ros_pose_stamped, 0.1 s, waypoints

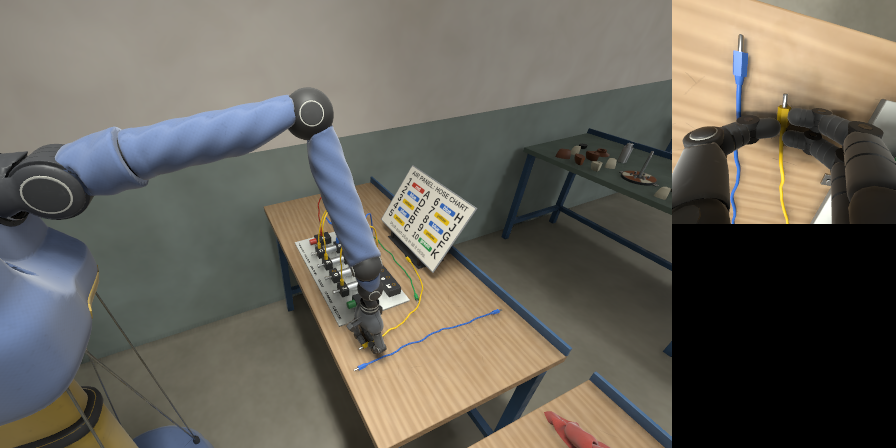R -79 -922 864, -1 0 -100, 96 27 -1, 5, tips 0 -16 158, 15 14 160, -15 9 161. Base. Camera -727 -630 1847, 79 -23 -57, -30 -95 -2
pose: {position: {x: -0.0794, y: -0.9216, z: 0.8639}, orientation: {x: -0.603, y: -0.798, z: 0.005, w: 0.003}}
gripper: {position: 0.0048}
thumb: {thumb_x: 0.0000, thumb_y: -0.0159, thumb_z: 0.1584}
index: {index_x: 0.0152, index_y: 0.0136, index_z: 0.1599}
middle: {middle_x: -0.0152, middle_y: 0.0091, middle_z: 0.1608}
base: {forward: 0.0000, left: 0.0000, turn_left: 0.000}

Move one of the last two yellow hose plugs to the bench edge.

pose: {position: {x: -0.0794, y: -0.9215, z: 0.8639}, orientation: {x: -0.603, y: -0.798, z: 0.005, w: 0.003}}
gripper: {position: 0.0000}
thumb: {thumb_x: 0.0000, thumb_y: -0.0095, thumb_z: 0.1549}
index: {index_x: 0.0152, index_y: 0.0081, index_z: 0.1574}
middle: {middle_x: -0.0152, middle_y: 0.0027, middle_z: 0.1571}
base: {forward: 0.0004, left: 0.0000, turn_left: 0.000}
